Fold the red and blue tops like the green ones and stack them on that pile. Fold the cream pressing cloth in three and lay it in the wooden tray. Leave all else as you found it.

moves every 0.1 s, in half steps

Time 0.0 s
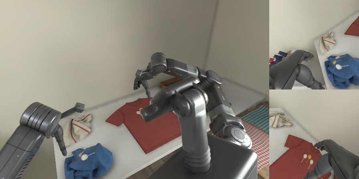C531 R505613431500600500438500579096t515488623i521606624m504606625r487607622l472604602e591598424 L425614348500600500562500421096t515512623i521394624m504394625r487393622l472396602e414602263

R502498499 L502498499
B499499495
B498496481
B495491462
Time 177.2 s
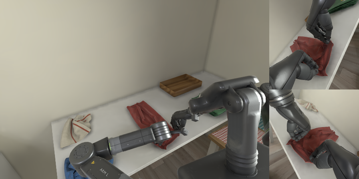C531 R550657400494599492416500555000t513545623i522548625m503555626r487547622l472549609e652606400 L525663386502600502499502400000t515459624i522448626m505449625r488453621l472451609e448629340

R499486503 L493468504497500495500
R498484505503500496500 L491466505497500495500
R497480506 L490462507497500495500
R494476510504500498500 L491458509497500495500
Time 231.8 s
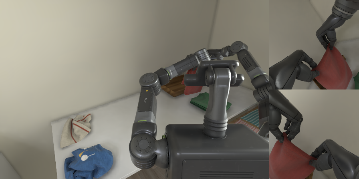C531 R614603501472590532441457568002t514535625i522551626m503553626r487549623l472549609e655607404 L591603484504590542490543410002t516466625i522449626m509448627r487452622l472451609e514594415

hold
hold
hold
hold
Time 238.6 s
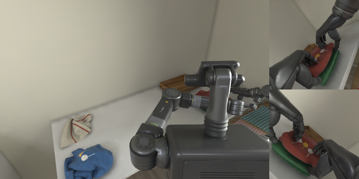C531 R646653458472591532440458568052t515513624i521581625m504578625r487578622l472580610e692629354 L623653441505591542491542410050t515486624i521420625m504421625r487421622l472420610e539614411

Lt500501500m500498500
Rt500501500 Li500501500
Ll500499500
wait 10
R497498499496500497500e498494505 L499498498496500502500t501500500
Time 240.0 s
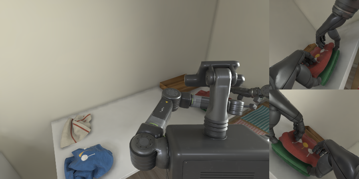C531 R646653458472591532440458568051t515514624i521579626m504580625r487580622l473581609e692629354 L622653441505591542491542410050t515486624i521420625m504421625r488421622l472418609e539614411

R497498499492500493500 L497498499490500503500
R496496500488500491500 L498496501485502501500
R494496501487500489500 L496496502482502501500
R494486506487500489500 L494488501483500502500t499500500
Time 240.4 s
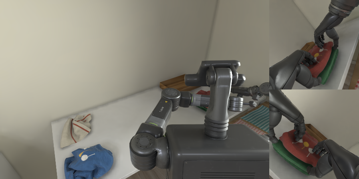C531 R646653458477594525438466571051t515514624i521579626m504580625r487580622l473581609e692628357 L622653441504594534490534406050t516486624i521420625m504421625r488421622l472418609e539614411

R498472505487500489500 L493472499483500502500
R498454505490500490500 L490454499485500501500e496456500
R498438508490502490500 L486438499485500501500e492430498
R498432513490502490500 L479430500487500500500e486422496
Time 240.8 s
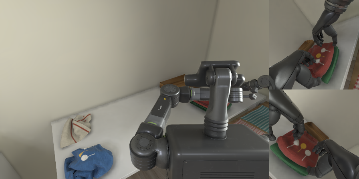C531 R646646460484597518436476573051t515514624i521579626m504580625r487580622l473581609e690627363 L621646441502597523490524403050t515486624i521420625m504421625r488421622l472418609e537607411

R499434519491506491500 L475434500488500499500e481428494
R497442524492508493500 L471444505489500501500e478444496
R494448531493510495500 L467448511492500502500e478456498
R492452536493508495500 L465452515491500500500e470462500
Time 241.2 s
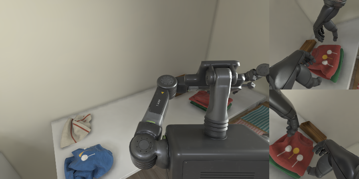C531 R646635464489599512439484577051t515514624i521579626m504580625r487580622l473581609e685623373 L616635442501599516490516402050t515486624i521420625m504421625r488421622l472418609e533595410

R493458538494508494500 L461456517493500499500e470462500
R493462538494506494500 L460462515494500501500
R493468538495506496500 L463468516494500501500
R492472536495506496500 L467472515494500501500e474488503
